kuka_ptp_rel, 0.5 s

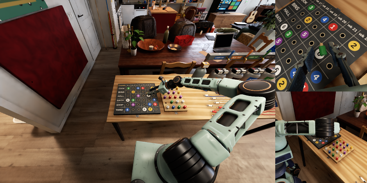R joints 54 73 59 104 -30 27 -69, 560 91 875, 21 65 -73, 95 -30 0, 42. Torso joints 403. Base. Camera -4 145 1535, 64 8 -77, 12 -99 0

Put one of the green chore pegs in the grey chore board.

PTP_REL {A1 -0.60, A2 1.94, A3 -1.31, A4 -0.94, A5 -0.79, A6 -0.88, A7 -0.89}
